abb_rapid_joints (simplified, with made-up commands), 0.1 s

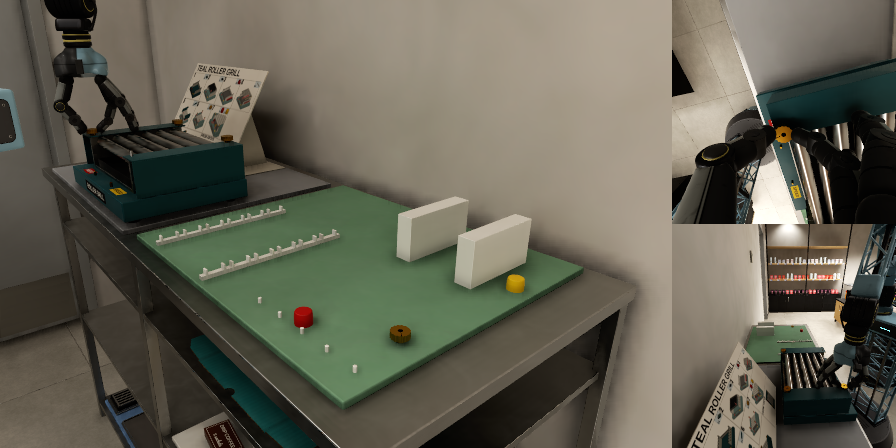R joints -30 32 -1 117 1 31 68, 559 285 167, 0 0 -100, 78 -63 0, 19, tips 0 -23 176, 30 96 176, 0 20 178, -30 95 177. Torso joints 672. Base. Camera -227 -853 384, 81 47 -36, 50 -86 0
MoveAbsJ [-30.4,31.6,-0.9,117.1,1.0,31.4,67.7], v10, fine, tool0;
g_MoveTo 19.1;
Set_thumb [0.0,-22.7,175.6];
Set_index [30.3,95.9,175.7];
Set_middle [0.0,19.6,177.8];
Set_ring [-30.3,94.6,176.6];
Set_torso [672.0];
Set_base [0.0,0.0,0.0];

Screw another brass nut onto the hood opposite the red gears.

MoveAbsJ [-36.5,31.8,-8.2,117.2,8.4,31.6,88.7], v300, fine, tool0;
g_MoveTo 4.2;
Set_thumb [0.0,-14.2,172.4];
Set_index [30.3,95.5,175.9];
Set_middle [0.0,5.3,172.7];
Set_ring [-30.3,94.5,176.7];
